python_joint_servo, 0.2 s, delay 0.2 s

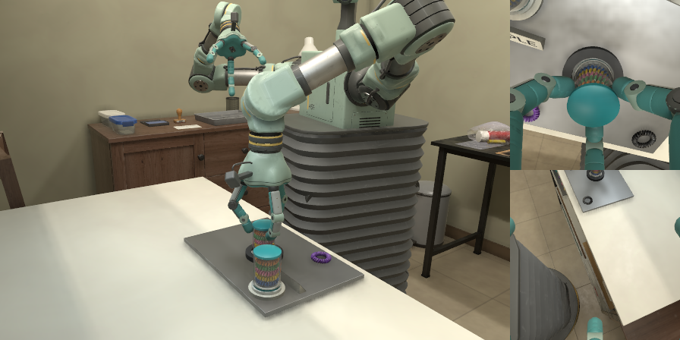R joints 83 33 -36 130 -110 102 -73, 358 -24 326, 15 75 -64, 81 -46 -35, 142, tips 0 -82 147, 71 41 147, -71 41 147. L joints -44 124 21 100 -88 70 -24, 451 440 67, 1 0 -100, 88 -47 1, 39, tips 0 26 145, 24 -15 145, -24 -15 145. Torso joints 275. Camera 715 1102 388, -33 -90 -28, -94 35 1
right.servo_j([1.451, 0.573, -0.626, 2.276, -1.916, 1.783, -1.273])
right.gripper.move(0.142)
right.move_thumb(0.000, -0.082, 0.147)
right.move_index(0.071, 0.041, 0.147)
right.move_middle(-0.071, 0.041, 0.147)
left.servo_j([-0.776, 2.170, 0.369, 1.744, -1.532, 1.214, -0.412])
left.gripper.move(0.039)
left.move_thumb(0.000, 0.026, 0.145)
left.move_index(0.024, -0.015, 0.145)
left.move_middle(-0.024, -0.015, 0.145)
torso.move(0.275)

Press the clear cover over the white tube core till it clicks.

right.servo_j([1.454, 0.572, -0.624, 2.280, -1.915, 1.785, -1.268])
left.servo_j([-0.748, 2.169, 0.357, 1.751, -1.525, 1.234, -0.425])
left.gripper.move(0.024)
left.move_thumb(0.000, 0.012, 0.140)
left.move_index(0.004, -0.003, 0.136)
left.move_middle(-0.004, -0.002, 0.136)
